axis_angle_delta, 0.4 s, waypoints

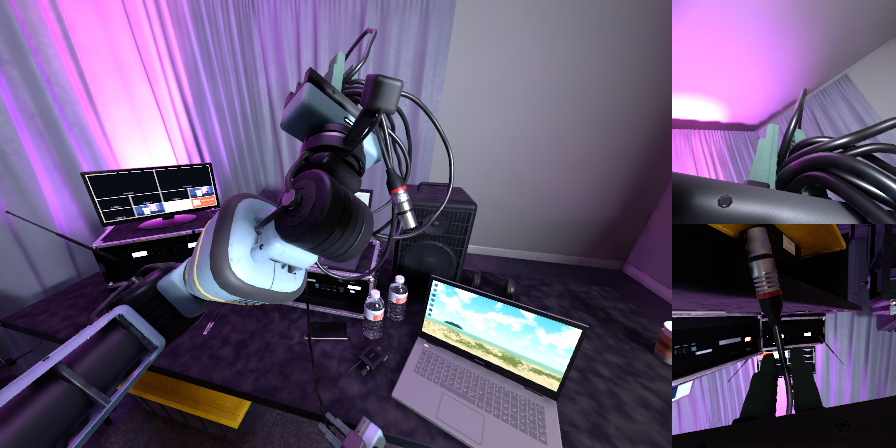R 450 123 63, 48 84 -24, -87 45 -19, 14. L 488 103 761, 72 9 69, 57 -64 -52, 12. Head 14 23. Camera 138 23 701, 89 23 -39, 25 -97 0

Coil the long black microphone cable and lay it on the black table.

right position: -0.2 0.0 -0.9; rotation: 0.48 0.81 -0.34 1.5; gripper: 4.9
left position: -0.1 -0.6 0.2; rotation: -0.17 -0.99 0.00 1.3; gripper: 0.0
head: 0.2 0.0
